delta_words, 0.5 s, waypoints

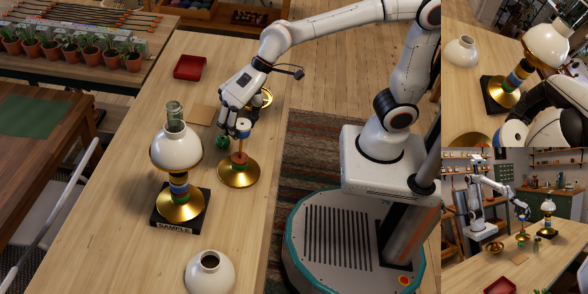R 81 844 924, 1 100 0, -81 1 -59, 47, tips 21 28 176, 34 97 178, 9 97 178, -15 61 80, -31 59 72. Base. Camera 1052, 1 71 71, 100 -2 0

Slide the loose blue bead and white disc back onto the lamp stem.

R right 1 down 11 close 15t501516497i499492498m500493498r500500500l501500500
